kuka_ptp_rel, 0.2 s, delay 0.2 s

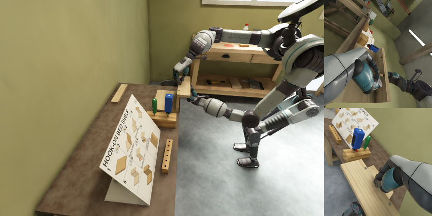R joints 121 14 -87 87 62 -66 49, 803 199 177, 0 1 -100, 87 50 1, 0, tips 20 54 151, 31 62 154, 10 62 153. L joints 48 3 -29 79 59 82 66, 734 142 107, 38 4 92, -23 -96 13, 0, tips 24 -46 133, 28 -67 136, 9 -56 77. Torso joints 377. Base. Camera 793 1188 727, 10 -77 -62, -99 -14 1

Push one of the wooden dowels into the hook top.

R: GRIP(0.2)
L: PTP_REL {A1 0.60, A2 0.20, A3 -0.19, A4 -1.00, A5 -0.73, A6 0.85, A7 1.07}
